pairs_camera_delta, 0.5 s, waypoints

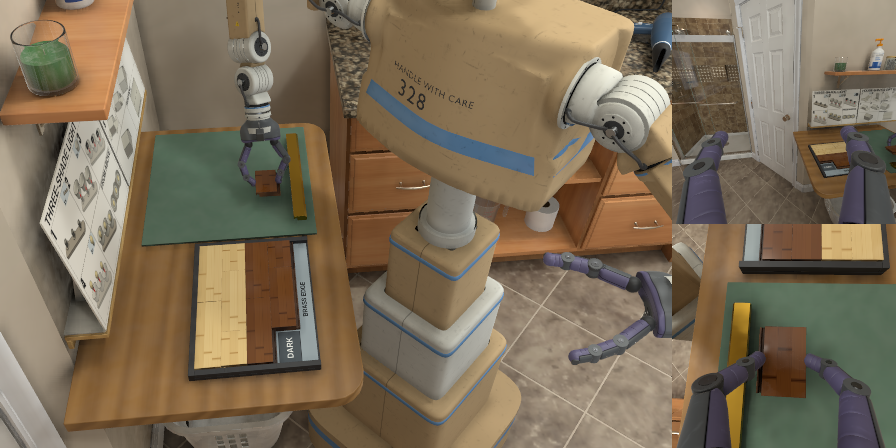R -167 -107 1599, 8 93 35, -99 10 -5, 43, tips 0 -30 146, 0 30 146. L 285 100 828, -100 3 5, 2 -72 69, 126, tips 0 75 146, 0 -74 147. Base. Camera 1119, 1 -71 -71

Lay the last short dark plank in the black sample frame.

R: position x=+23 y=+127 z=-135 rotation rx=-2.9 ry=-0.5 rz=+1.4 grip=-15 thumb thumb_x=+0 thumb_y=+25 thumb_z=-8 index index_x=+0 index_y=-35 index_z=-14 | L: position x=+0 y=+0 z=+0 | base forward=+0 left=+0 turn_left=+0.0
